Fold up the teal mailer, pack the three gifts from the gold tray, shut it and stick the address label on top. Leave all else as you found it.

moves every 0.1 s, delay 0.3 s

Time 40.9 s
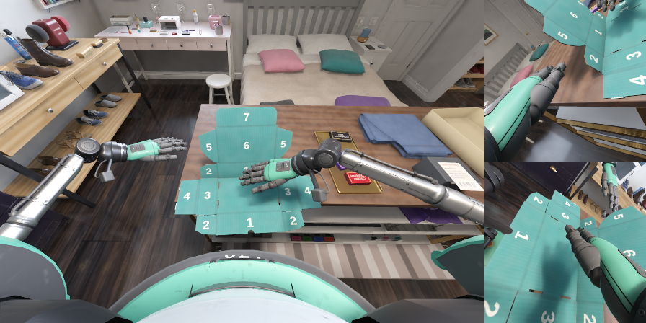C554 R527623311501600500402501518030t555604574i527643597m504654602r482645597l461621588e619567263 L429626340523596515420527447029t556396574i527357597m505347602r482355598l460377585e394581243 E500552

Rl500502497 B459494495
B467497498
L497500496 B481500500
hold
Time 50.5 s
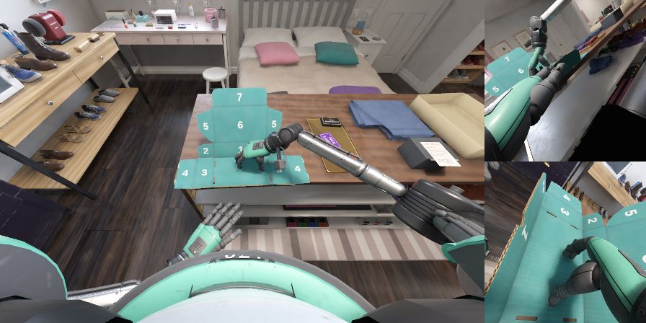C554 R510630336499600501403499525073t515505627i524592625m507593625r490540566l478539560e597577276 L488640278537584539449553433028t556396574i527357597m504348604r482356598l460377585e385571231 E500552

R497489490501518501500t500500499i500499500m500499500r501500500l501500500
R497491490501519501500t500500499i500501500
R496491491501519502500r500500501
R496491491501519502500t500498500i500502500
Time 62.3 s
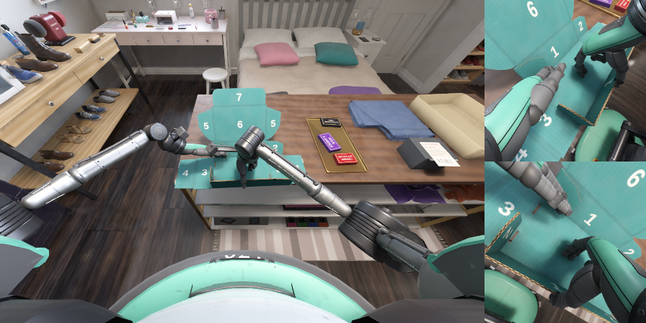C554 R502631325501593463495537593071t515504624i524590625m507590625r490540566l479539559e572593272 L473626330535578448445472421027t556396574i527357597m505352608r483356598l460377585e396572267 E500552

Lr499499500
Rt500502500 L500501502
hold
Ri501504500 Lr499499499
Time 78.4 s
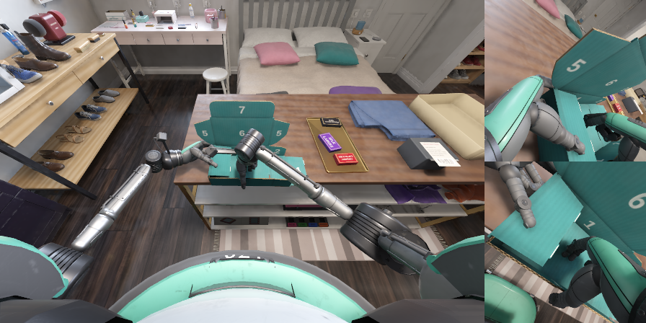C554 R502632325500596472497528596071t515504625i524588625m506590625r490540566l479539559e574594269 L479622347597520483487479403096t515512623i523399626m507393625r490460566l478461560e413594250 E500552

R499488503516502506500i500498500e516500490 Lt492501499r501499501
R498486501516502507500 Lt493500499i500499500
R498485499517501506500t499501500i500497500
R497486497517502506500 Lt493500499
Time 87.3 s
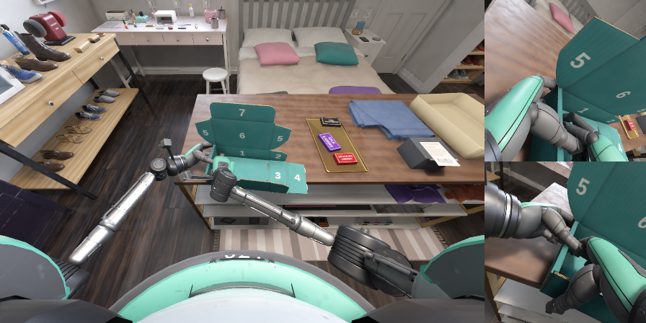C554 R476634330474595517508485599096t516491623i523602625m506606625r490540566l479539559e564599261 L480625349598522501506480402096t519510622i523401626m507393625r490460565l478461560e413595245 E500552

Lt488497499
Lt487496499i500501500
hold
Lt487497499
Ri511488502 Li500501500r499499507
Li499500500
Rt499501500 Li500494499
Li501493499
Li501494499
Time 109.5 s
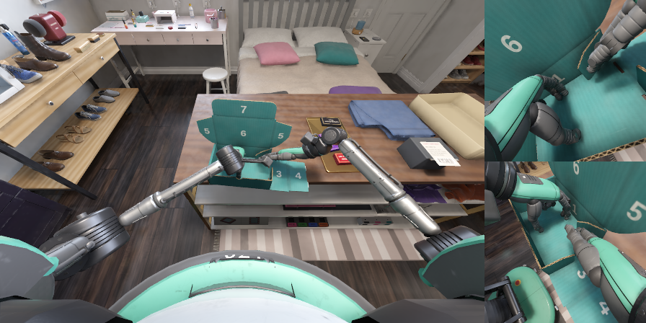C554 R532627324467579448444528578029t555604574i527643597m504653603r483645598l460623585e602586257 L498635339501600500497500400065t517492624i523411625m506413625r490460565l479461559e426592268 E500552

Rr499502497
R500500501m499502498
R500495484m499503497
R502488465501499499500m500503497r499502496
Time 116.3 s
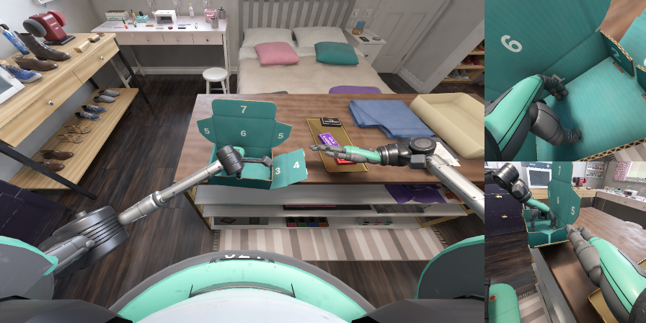C554 R578618323443577472436480574030t555604574i527643597m504654602r482645598l460623585e620571240 L498635339501600500497500400065t516492624i523411625m506413625r490460565l479461559e425592268 E500552

R498505511492513508500
R496506513493513510500
R494507514493513510500
R492507516493512509500
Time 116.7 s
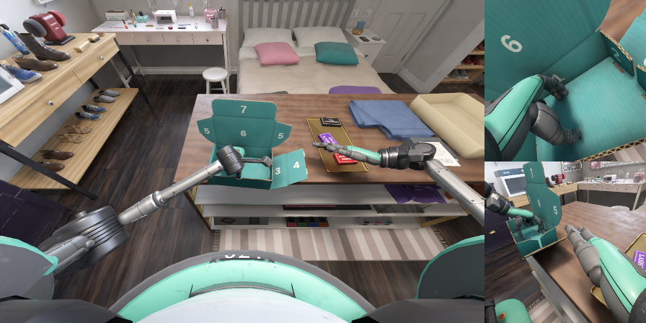C554 R577619326430566473453486587030t555604574i527643597m504654602r482645598l460623585e618573239 L498635339501600500497500400065t516492624i523411625m506413625r490460565l479461559e425592268 E500552

R492507517492512509500e493508504
R491506518492513509500
R492505519493513509500
R491505519493513510500
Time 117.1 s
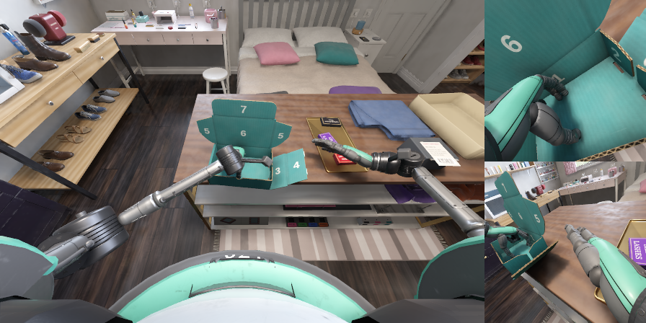C554 R574621333417552480472492596030t555604574i527643597m504654602r482645598l460623585e615577240 L498635339501600500497500400065t517492624i523411625m506413625r490460565l479461559e425592268 E500552

R492505520493513510500
R494504514495509506500
R497502506498504502500
hold
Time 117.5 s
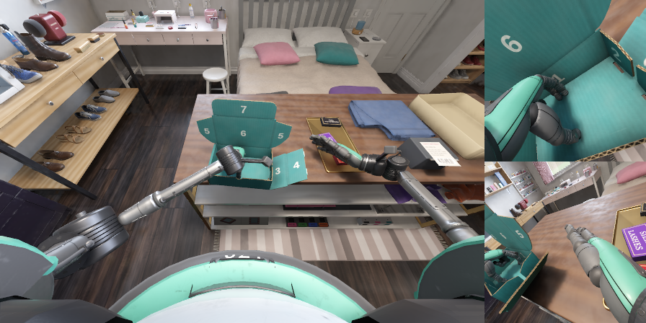C554 R570623342408538493492500600030t555604574i527643597m504654602r482645598l460623585e611582242 L498635339501600500497500400065t516492624i523411625m506413625r490460565l479461559e425592268 E500552

R500500501
hold
Rt506496502i500498503m500499501
Rt521477514i499490511m501491508r501487511l500496504
Rt520448533i498475522m502478517r503442523l503474517
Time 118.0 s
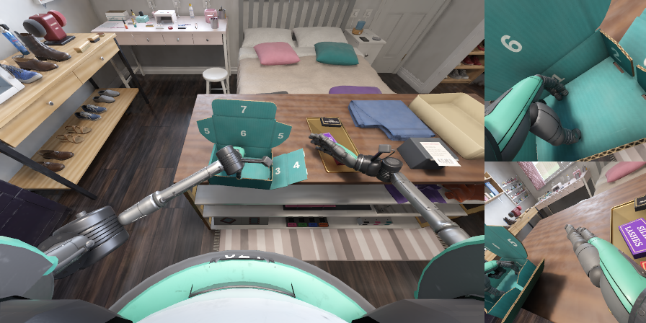C554 R569623343407536495495502600030t555604574i527643597m504654602r482645598l460623585e610583242 L498635339501600500497500400065t516492624i523411625m506413625r490460565l479461559e425592268 E500552

Rt495421546i497466524m502467520r506405498l513433511
Rt450408538i498474516m502468515r507412458l518422479
Rt445431520m501477508l513444461
Rt457460503i500494502m500486503l508480463
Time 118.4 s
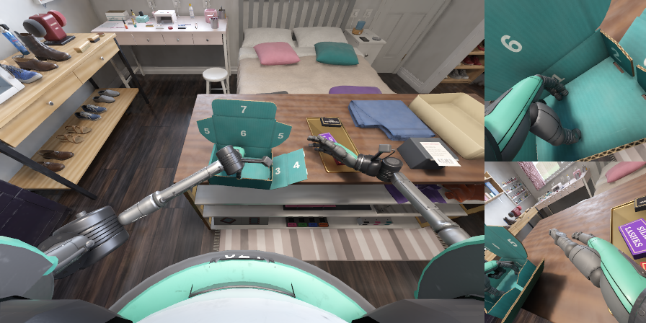C554 R569623343407536495495501600046t577573595i525628612m505639614r484610618l462608597e610583242 L498635339501600500497500400065t516492624i523411625m506413625r490460565l479461559e425592268 E500552

Rt485483497m500492501l504499484
Rt493493498r500501495l502500494
R487504504501501501500t495497499l501500498
R470509509503503501500
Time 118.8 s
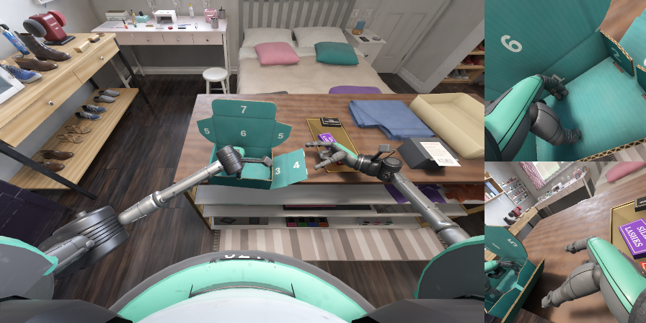C554 R569623343407536495495501600096t520491624i523602625m506608625r490539570l478539562e610583242 L498635339501600500497500400065t516492624i523411625m506413625r490460565l479461559e425592268 E500552

R461509511502504501500
R460505510499503501500e490508504
R460502508496501501500e495502507
R462499507494500502500e498499510
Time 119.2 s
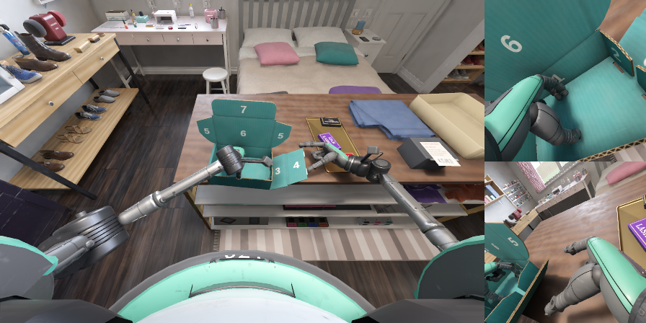C554 R559626346406535499499499600096t515488623i523601626m506607625r490540566l478539560e605587242 L498635339501600500497500400065t516492624i523411625m506413625r490460565l479461559e425592268 E500552

R466494506490498503500e501496514
R472493505486497504500
R478492504484498504500
R484491503483499504500
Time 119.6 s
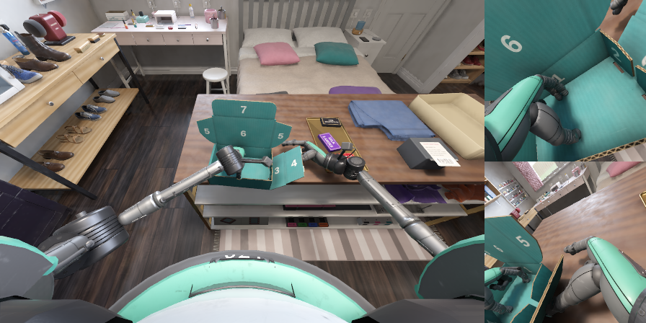C554 R544625348405532497499506600096t515488623i523601626m506607625r490540566l478539560e604587246 L498635339501600500497500400065t516492624i523411625m506413625r490460565l479461559e425592268 E500552

R487491501483501503500t502501501
R489491500483503503500
R489493497487508503500
R487496494492513502500t502500500
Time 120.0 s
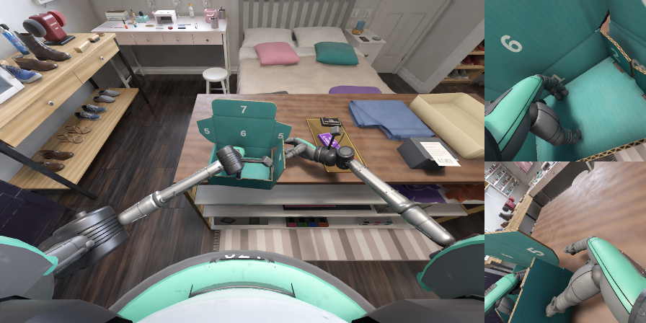C554 R535621349404524487495529595096t514487623i523601626m506607625r490540566l478539560e605584253 L498635339501600500497500400065t516492624i523411625m506413625r490460565l479461559e425592268 E500552

R486500491499516501500
R487502491505516500500t502499500
R488505491509512500500e508493494
R490507493511509498500e502499495
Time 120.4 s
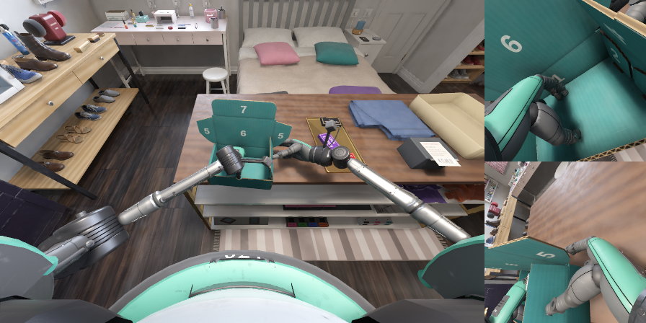C554 R529619347402519501510543590096t515488623i523601626m506607625r490540566l478539560e611578251 L498635339500600500497500400065t516493624i523411625m506413625r490460565l479461559e425592268 E500552

R492509495512505497500e503494505
R494509495513500497500t496500500e506486516
R496508499510495497500i501504499e506479527
R497506502505491498500t493500500i501504499
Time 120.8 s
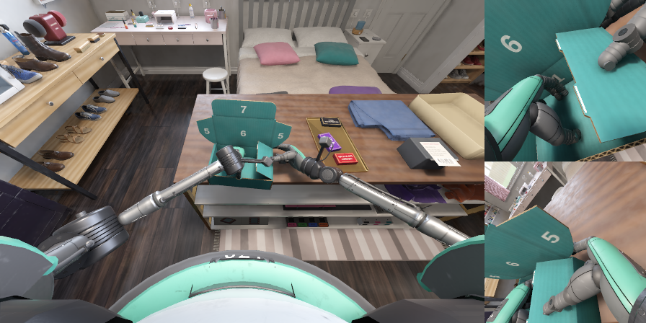C554 R525620344403519517522530593096t520488623i523602625m507607625r490540566l478539560e614576251 L498635339500600500497500400065t516492624i523411625m506413625r490460565l479461559e425592268 E500552

R499504504502488499500t492499499i501504498
R500504504502485499500t491499499i500503499
R500505503501484499500t491499499i500501500
R500504502500489499500t491500499i500499501
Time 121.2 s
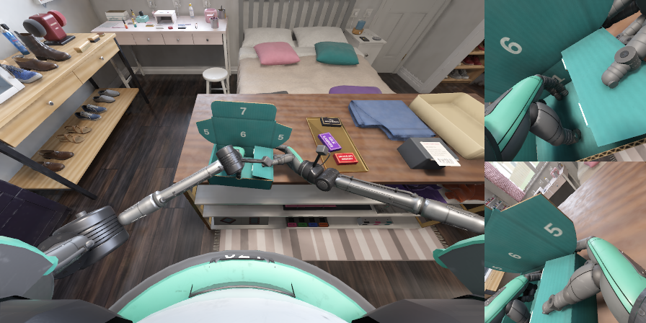C554 R524622343402519508511520597096t520488623i524606624m507607625r490540566l478539560e616565264 L499635339501600500497500400065t516492624i523411625m506413625r490460565l479461559e425592268 E500552

R500503501500495499500
Rr500500501
Rt491500499
Rt491501500
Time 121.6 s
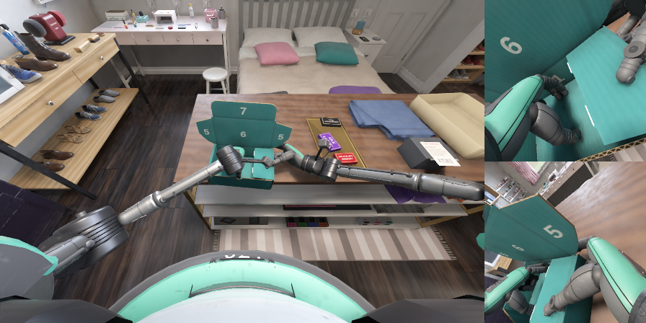C554 R524623343402520492496520598096t517487623i524606624m507607625r490540565l478539560e614558273 L498635339501600500497500400065t516492624i523411625m506413625r490460565l479461559e425592268 E500552

Rt490501499 L498508497500500500500
Rt491500499 L498496493500502497500
Rt492500499 L498482489499504494500
L502468492500504491500t500503500i500499500r500500501l500500501
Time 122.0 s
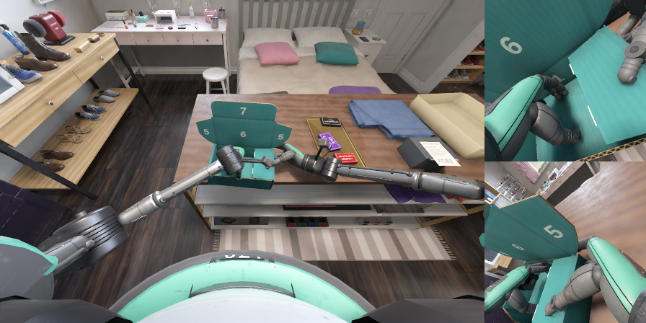C554 R524623343402520492496520598096t515488623i524604625m507607625r490540566l478539560e613558273 L498635339501600500497500400065t516492624i523411625m506412625r490460565l479461559e425592268 E500552

Rt494502500r499500501 L506464494500503490500t500502500
Rt495502500 L511465496499502490500e497495504
L516470498499500491500e503497507
Rt496502500 L524482498499500492500
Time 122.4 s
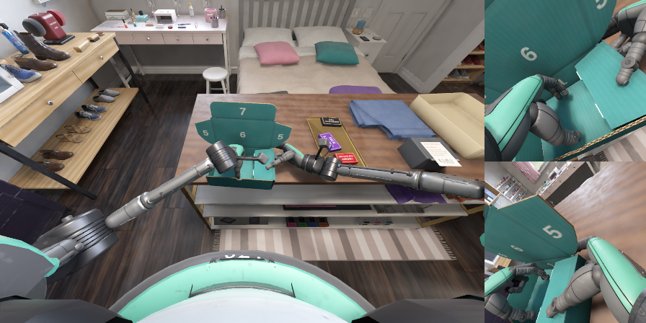C554 R524623343402520492496520598096t513487622i524604625m507607625r490540566l478539560e614558273 L499625335511599500492501400070t515495625i524411625m506410626r490460565l479461559e421591266 E500552

L530496498499500494500
Rt495502500 L524512498500500496500
Rt494502500 L514524499500500497500
R499501500501503500500r501501500 L508530499500500496500
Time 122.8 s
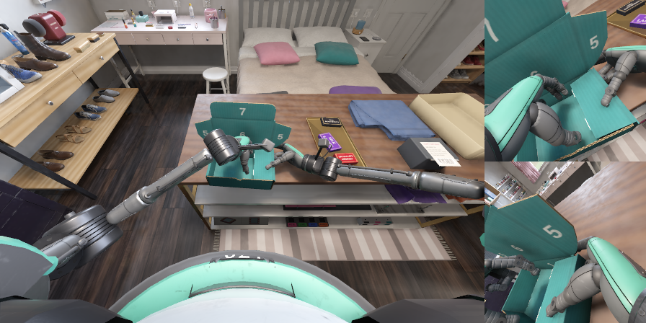C554 R524623343402520491496520598096t514487623i524604625m507607625r489540567l478539560e613558273 L508615334523597498491500400071t515496625i524410625m506410626r490460566l479461560e422591268 E500552

R498501501501506500500 L507530499500500495500
R499501501500507500500t497502500r501501499 L510527498499500498500
R499501501500506500500t499502500r500500499 L514522498499500501500
R499500501500506500500 L514513500500500502500
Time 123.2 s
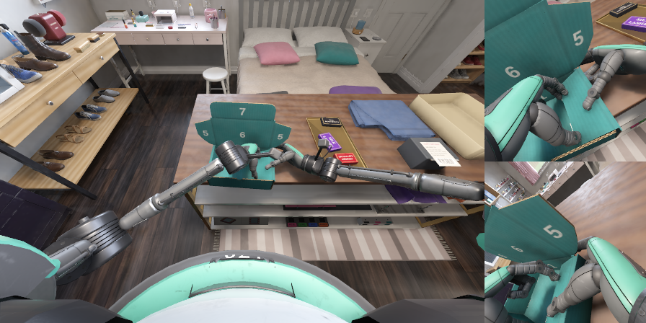C554 R524623344402520495499519598096t511488623i524604625m507607625r490541567l478539560e614559271 L515626334530595498491501400071t515496625i524410625m506411626r490460566l479461560e427595265 E500552

R499499501500507500500t502500501 L512506502i501501500
R498498500500507500500t504499501 L510501502500500501500
R497498499500506500500t504498500r500499500 L510500500500501501500
R496498499t503499500 L511500500
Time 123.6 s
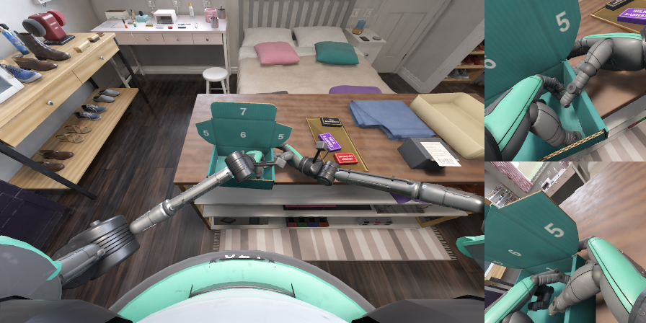C554 R523623344402520504508519598096t510490623i524604625m507607625r490541566l478539560e615562267 L520632333528596498492501400070t515496625i523410625m506410626r490460566l479461560e431596264 E500552

L511500499
L511500498i504495501
L511499498i505494501
L509499498i506494500
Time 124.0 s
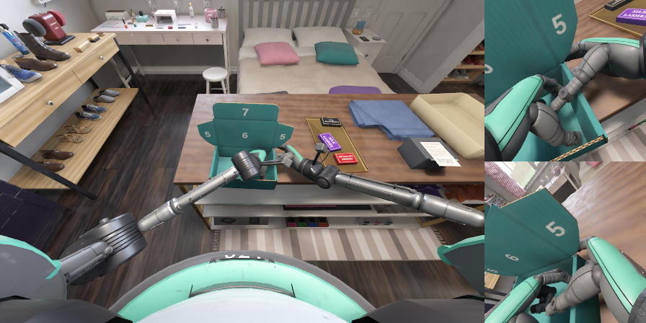C554 R525623345403522511515519597096t515488623i524604625m507607625r490541566l478539560e615567262 L523632334527596499493501400069t515496625i520414625m506410626r490460566l479461560e435596266 E500552

Rr499498501 Li507493500
Li507493499
Li507493500
Li508493499
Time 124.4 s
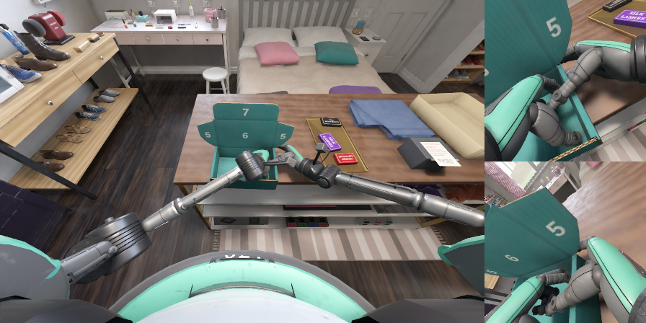C554 R525623345403522511515519597096t515488623i524604625m507607625r490541566l478539560e615567262 L525632334527596499493501400069t515496625i520413626m506410626r490460566l479461560e437596266 E500552

L504500500i508493499
R492499499 L505499500i508494499
R491499499 L506498499i506495499
Rr501500501 L507497499e502497504
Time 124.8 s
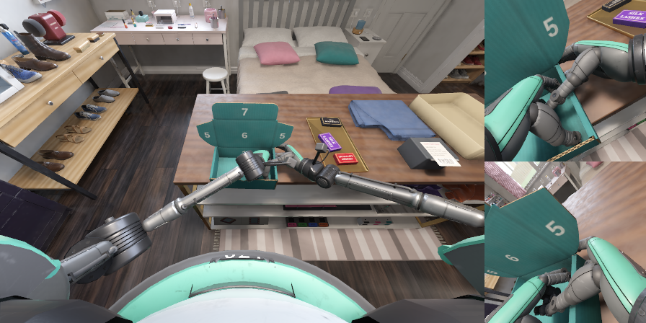C554 R524622345403521510515519597096t515488623i524604625m507607625r489539566l478539560e615567262 L525632334527596498492500400071t515496625i524410625m506410626r490460566l479461560e437596266 E500552

R491499498500500502500 L508497498
hold
hold
Ri500502499r500500501
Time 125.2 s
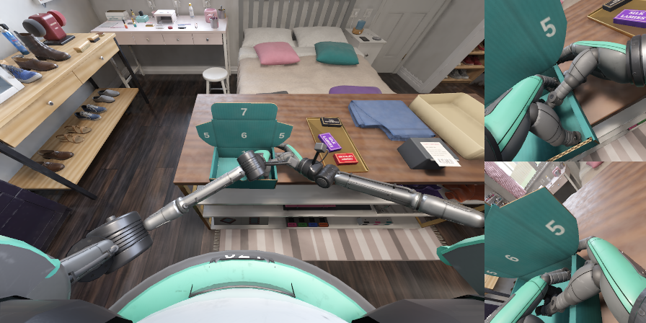C554 R524622345403522511515519597096t515488623i524604625m507607625r490539566l478539560e615567261 L526632334526596499493500400071t515496625i524410625m506410626r490460566l479461560e438596266 E500552

Ri500503499 Li507496500
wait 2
R491498498r500500502 L508497499i508496500
R490498498i500499500 L509496499
Li508496500
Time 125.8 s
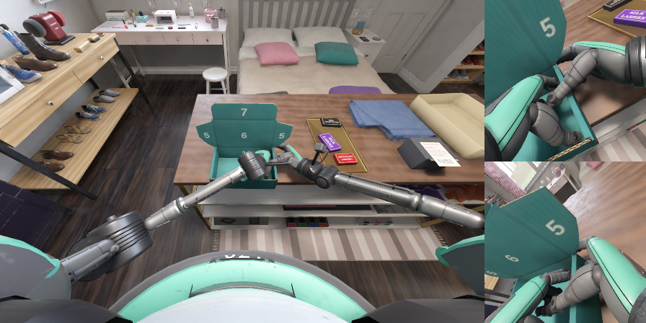C554 R524623345403522511515519597096t515488623i524606624m507607625r490540565l478539560e615568261 L526632334526596499494500400071t515496625i523410625m506410626r490460566l479461560e438596267 E500552

R489498498 L508497498i509496500
Rr501500502
hold
hold
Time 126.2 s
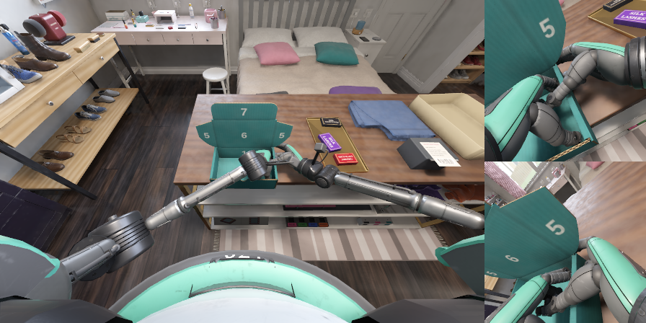C554 R524622345403522511516519597096t515488623i524605624m507607625r490540565l478539560e615568261 L526632334526597499494500400071t515496625i522410626m506410626r490460566l479461560e439596267 E500552

R490504498r500499503 Li510497499
R490508498
R490511498 L508499499
R490512498 L508498499i511498500
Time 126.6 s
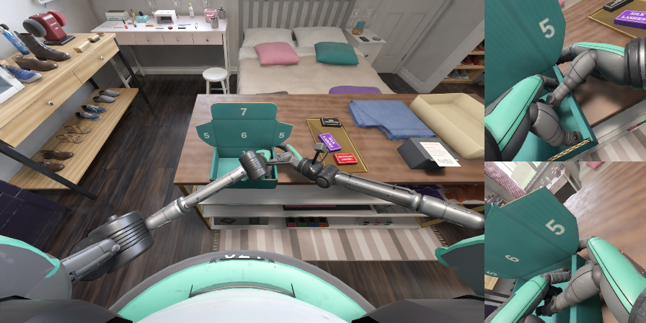C554 R524623345403522511515518597096t515488623i524606624m507607625r491540565l478539560e615568261 L526632334526597499494500400071t515496625i522410626m506410626r490460566l479461560e439596267 E500552

R490510497r500500504 L508498498
Rt496501500
Li511499499
Rt493502501r500500505
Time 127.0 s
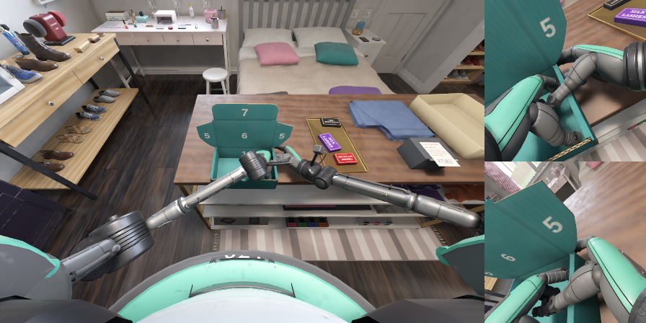C554 R524625346403522512516518597096t519487623i524606624m507607625r490540565l478539560e614569262 L526633334526597499495500400071t515496625i523409625m506410626r490460566l479461560e439596267 E500552

Rt493504501
Rt492504501
Rt491502500 Li511499500
R490505497t490502500r499501505
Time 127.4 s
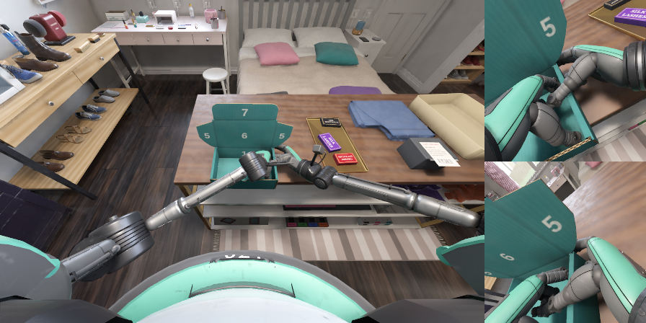C554 R524625346403523511516519597096t520488623i524606624m507607625r490539565l478539560e614569262 L526633334526597499495500400071t515496625i523409625m506410626r490460566l479461560e439596267 E500552

R490501497t489503500 Li511500500
R490496497
R489492498t490503500r500501505
R489489498t491502500
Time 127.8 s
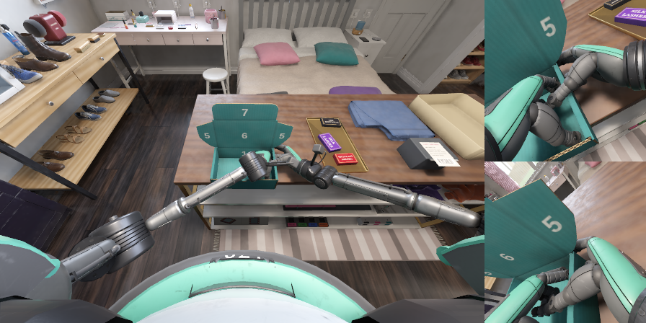C554 R524625346403523511516520597096t518488623i524606624m507607625r490540565l478539560e614568262 L526633334526597499495500400071t515496625i523410625m506410626r490460566l479461560e439596267 E500552

Li511499500
Rr500499505
Rt498499500
Rt500498500r500499506 Li510498500
